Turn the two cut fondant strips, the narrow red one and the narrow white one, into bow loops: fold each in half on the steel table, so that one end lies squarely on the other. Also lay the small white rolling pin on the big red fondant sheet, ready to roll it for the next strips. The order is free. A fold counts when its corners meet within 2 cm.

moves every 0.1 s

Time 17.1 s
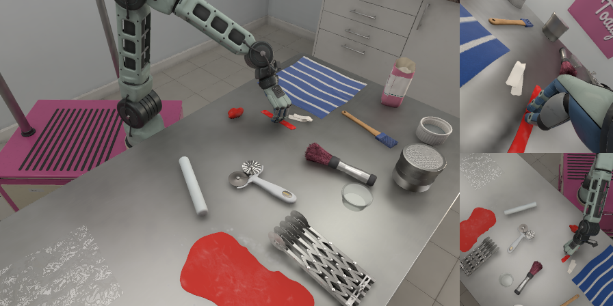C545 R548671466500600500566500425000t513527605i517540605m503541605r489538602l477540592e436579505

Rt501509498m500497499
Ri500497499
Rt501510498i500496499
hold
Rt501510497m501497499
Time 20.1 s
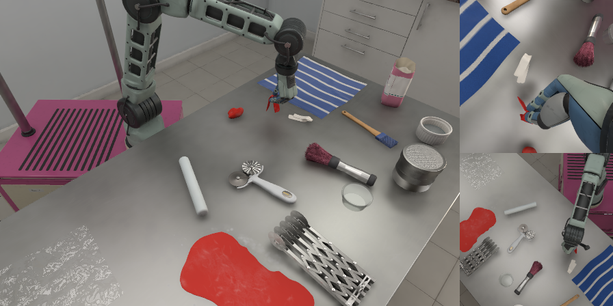C545 R544652469461580546552560440000t513529605i518540605m503540606r489538602l477540592e448583492

hold
hold
hold
hold
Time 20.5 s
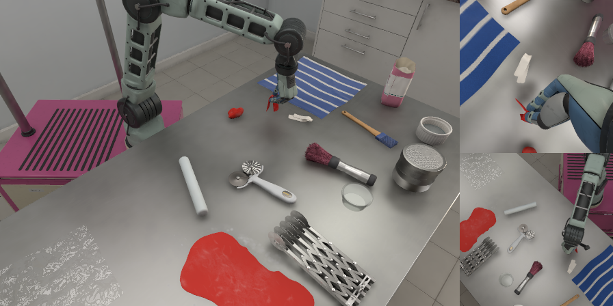C545 R544652469461580546552560440000t513529605i518540605m503540606r489538602l477540592e448583492

hold
hold
hold
hold
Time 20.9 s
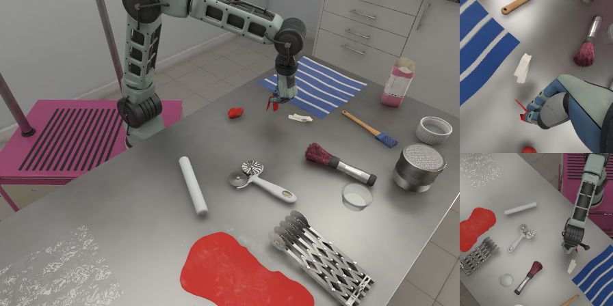C545 R544652469461580546552560440000t513529605i518540605m503540606r489538602l477540592e448583492

hold
R500501499506500505500
R502503498512500511500
R503504497514500513500
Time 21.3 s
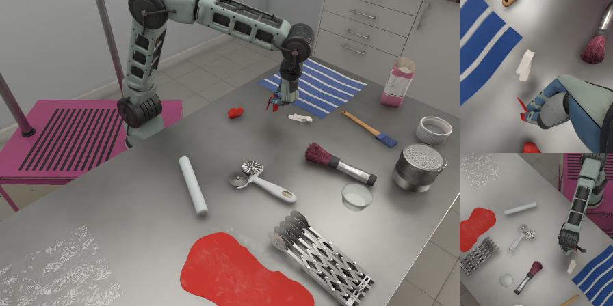C545 R545653469453569555545572447000t513529605i518540605m503540606r489538602l477540592e453586488

R502504497514500512500
R501506498514500512500
R501507499514500512500
R500507499514500512500
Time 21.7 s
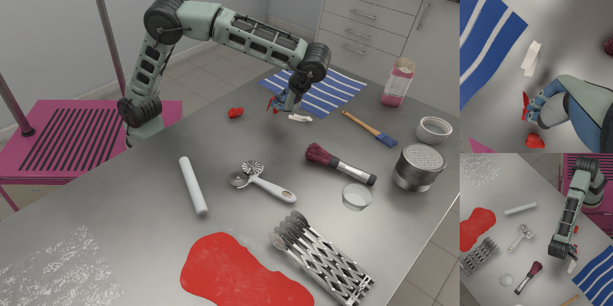C545 R546655468442546567530589465000t513529605i518540605m503539605r489538602l477540592e463593478

R499506500513500511500
R499503501509500507500
hold
hold
